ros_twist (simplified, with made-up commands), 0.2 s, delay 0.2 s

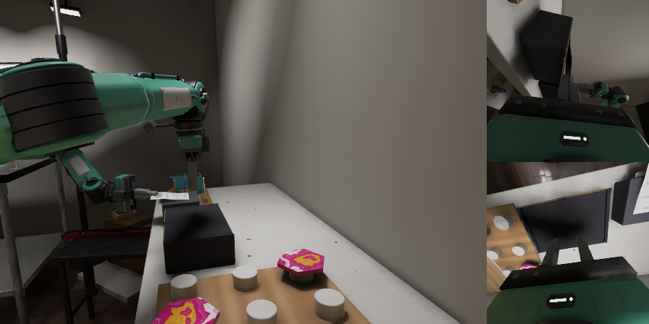R 638 20 166, 0 1 -100, 1 100 1, 36. L 529 245 87, 87 -49 -3, 3 -1 100, 0. Base. Camera 593 -729 345, 22 96 -17, 97 -23 -3

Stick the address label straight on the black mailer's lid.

right_twist: {linear: {x: 0.000, y: 0.000, z: 0.000}, angular: {x: 0.00, y: 0.00, z: 0.00}}
right_gripper: {position: 0.036}
left_twist: {linear: {x: 0.043, y: -0.168, z: 0.059}, angular: {x: 0.01, y: 0.05, z: 0.00}}
left_gripper: {position: 0.000}
cmd_vel: {linear: {x: 0.000, y: 0.000}, angular: {z: 0.00}}
